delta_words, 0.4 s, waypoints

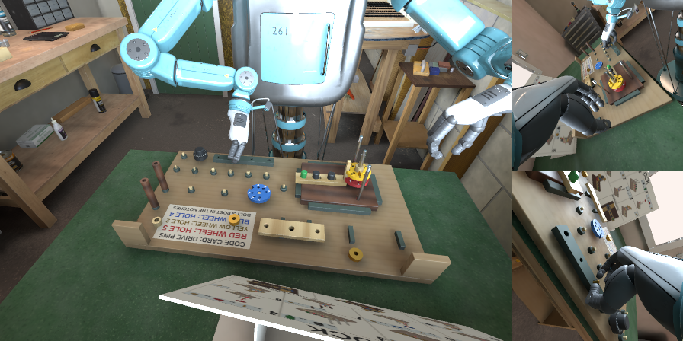R -80 475 588, -31 95 -9, 4 -9 -100, 7, tips 18 31 106, 18 62 108, 6 44 74. L 379 325 417, 1 100 0, 100 -1 7, 28, tips 15 -25 125, 24 -68 126, 6 -68 125. Base. Camera 1306, -2 66 75, 100 3 0

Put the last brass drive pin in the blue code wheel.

R down 1 close 6t499504501i501495500m500500500 L right 0 cw 1 close 1t501500500i501500499m500500500 B500499500
